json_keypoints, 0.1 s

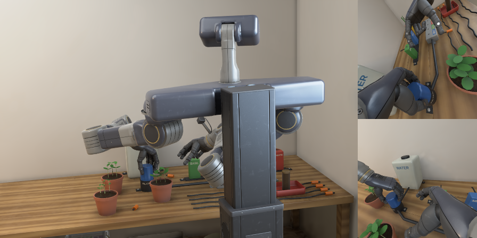R 537 35 140, 5 72 -69, 100 -7 0, 87, tips 15 -4 124, 24 98 125, 6 97 125, -10 40 66, -21 39 60. L 599 180 88, -3 7 -100, -37 92 8, 44, tips 21 -17 124, 21 -75 125, 4 -78 126, -13 -70 122, -27 -72 109. Base. Camera -1425 520 754, 95 -23 -21, -25 -97 -5
{"right": {"points": [530.9, -51.7, 223.0, 484.1, 38.4, 139.7, 590.7, 30.8, 140.1], "thumb": [15.1, -4.2, 124.4], "index": [23.9, 97.9, 125.5], "middle": [6.4, 97.5, 125.3], "ring": [-10.0, 40.3, 65.9], "little": [-21.1, 39.0, 59.6]}, "left": {"points": [602.5, 170.8, 207.8, 586.8, 209.4, 90.8, 610.6, 150.2, 85.6], "thumb": [21.1, -17.2, 124.4], "index": [21.1, -74.9, 125.0], "middle": [3.7, -77.6, 125.6], "ring": [-12.9, -70.2, 121.7], "little": [-27.5, -72.3, 109.5]}, "base": [0.0, 0.0, 0.000]}

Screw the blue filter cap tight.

{"right": {"points": [532.0, -51.5, 222.6, 485.1, 38.7, 139.3, 591.7, 31.0, 139.6], "thumb": [15.2, -4.4, 124.4], "index": [23.8, 98.0, 125.4], "middle": [6.3, 97.7, 125.3], "ring": [-10.0, 40.4, 65.7], "little": [-21.6, 39.0, 59.8]}, "left": {"points": [604.3, 172.4, 207.9, 595.1, 205.6, 90.4, 609.8, 159.0, 86.3], "thumb": [6.1, -49.2, 114.4], "index": [20.2, -58.8, 122.4], "middle": [5.3, -63.6, 122.5], "ring": [-11.7, -65.3, 120.6], "little": [-27.4, -72.2, 109.5]}}
